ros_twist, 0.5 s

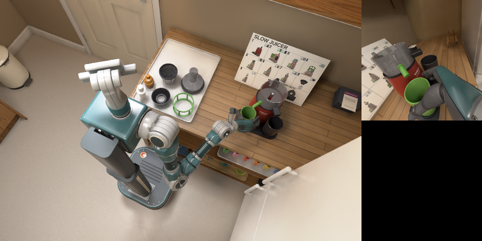R 436 -453 918, 82 6 -56, 7 -100 0, 96, tips 15 -12 123, 21 105 124, 4 106 125, -12 107 122, -28 104 102. Base. Camera -212 -374 2151, 35 17 -92, 43 -90 0

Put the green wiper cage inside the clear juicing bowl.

twist: {linear: {x: -0.037, y: -0.002, z: 0.053}, angular: {x: 0.00, y: 0.00, z: 0.00}}
gripper: {position: 0.096}
thumb: {thumb_x: 0.000, thumb_y: 0.000, thumb_z: 0.000}
index: {index_x: 0.000, index_y: 0.000, index_z: 0.000}
middle: {middle_x: 0.000, middle_y: 0.000, middle_z: 0.000}
ring: {ring_x: 0.000, ring_y: 0.000, ring_z: 0.000}
little: {little_x: 0.000, little_y: 0.000, little_z: 0.000}
cmd_vel: {linear: {x: 0.000, y: 0.000}, angular: {z: 0.000}}
